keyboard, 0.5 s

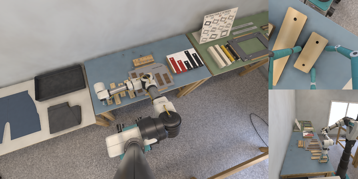R -265 1121 331, 0 100 0, -95 0 -31, 77, tips 0 -45 199, 39 22 199, -39 22 199. Base. Camera 1137, 0 93 36, 100 0 0

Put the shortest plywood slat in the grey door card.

> x22 thumb 0 14 0 index -3 -1 0 middle 4 -2 0
